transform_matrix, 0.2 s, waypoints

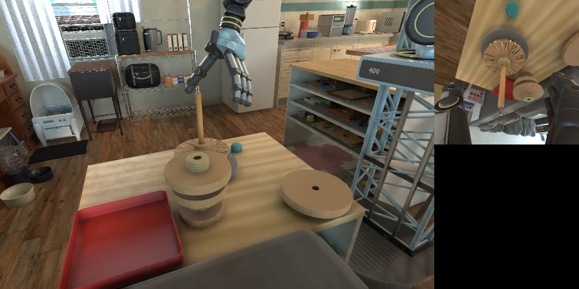R 696 -159 238, 39 20 -90, -47 88 0, 152, tips 0 -100 172, 30 97 175, 0 97 174, -30 97 174. Base. Camera 962 481 431, -34 -82 -46, -91 40 -3
matrix: -0.795 -0.466 0.388 0.696 -0.419 0.885 0.204 -0.159 -0.438 0.000 -0.899 0.238; gripper: 0.152; thumb: 0.000 -0.100 0.172; index: 0.030 0.097 0.175; middle: 0.000 0.097 0.174; ring: -0.030 0.097 0.174
base: 0.000 0.000 0.000

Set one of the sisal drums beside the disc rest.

matrix: -0.797 -0.464 0.385 0.687 -0.418 0.886 0.203 -0.176 -0.435 0.001 -0.900 0.185; index: 0.030 0.098 0.174; middle: 0.000 0.098 0.174
